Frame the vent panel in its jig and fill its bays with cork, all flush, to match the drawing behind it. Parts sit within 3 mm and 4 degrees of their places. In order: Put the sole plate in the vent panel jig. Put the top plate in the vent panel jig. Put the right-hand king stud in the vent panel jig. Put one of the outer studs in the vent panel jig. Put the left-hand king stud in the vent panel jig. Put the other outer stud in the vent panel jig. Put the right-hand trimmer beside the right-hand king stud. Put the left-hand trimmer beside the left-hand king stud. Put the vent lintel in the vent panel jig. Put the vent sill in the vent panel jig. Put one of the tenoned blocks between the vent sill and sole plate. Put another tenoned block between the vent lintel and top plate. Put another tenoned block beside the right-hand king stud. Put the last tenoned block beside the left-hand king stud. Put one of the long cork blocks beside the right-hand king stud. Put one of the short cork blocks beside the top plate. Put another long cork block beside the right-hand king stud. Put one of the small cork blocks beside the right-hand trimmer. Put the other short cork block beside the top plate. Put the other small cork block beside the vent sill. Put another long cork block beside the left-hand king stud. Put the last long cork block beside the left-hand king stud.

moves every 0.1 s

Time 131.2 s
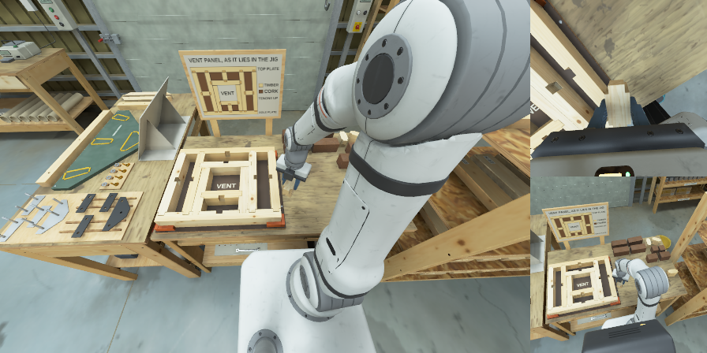C552 R519641351501600500589500455037e532515289 E498552

R442500495500487501500
R442499495500488501500
R442500494500488501500
R442500493500487501500
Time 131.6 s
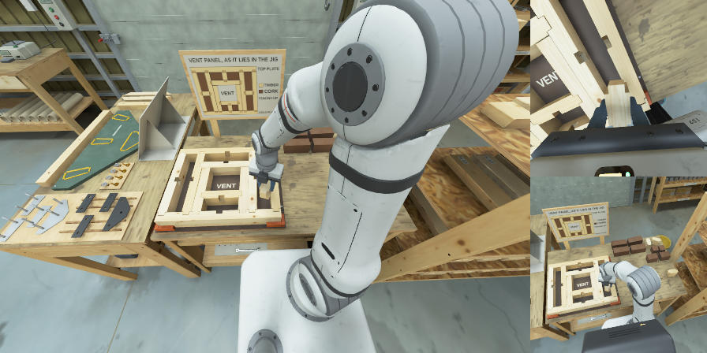C552 R496641348500600500596500471037e525515290 E498552

R441500492500487501500
R442500491500488501500
R442500490500488501500
R442500490500488501500
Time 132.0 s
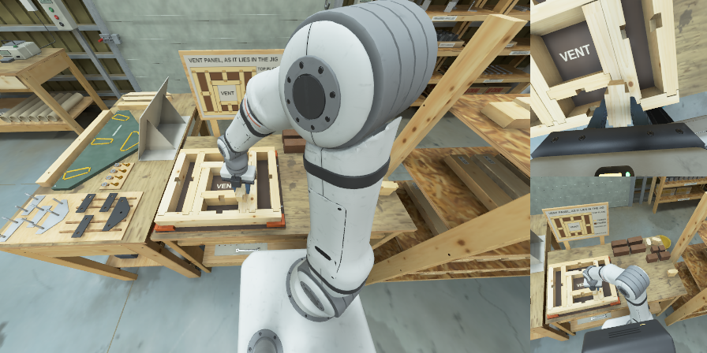C552 R473641344500600501599500488037e516517292 E498552

R443501491500488501500
R450505492500489501500
R459508494500491501500
R473510496499494501500
